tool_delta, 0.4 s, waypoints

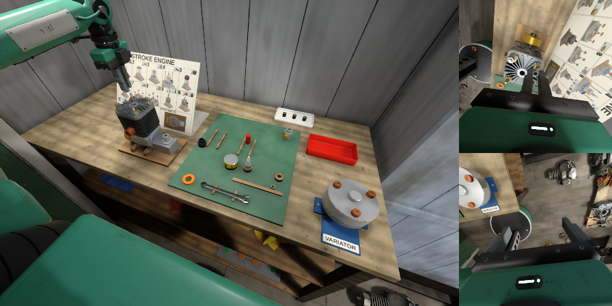R 520 293 82, 0 100 0, 93 0 -37, 110. L -353 296 597, 1 100 -1, 20 0 98, 12. Base. Head 22 46. Camera 547, 0 73 69, 100 0 0

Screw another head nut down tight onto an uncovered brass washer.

L499505508499501500488 E500500
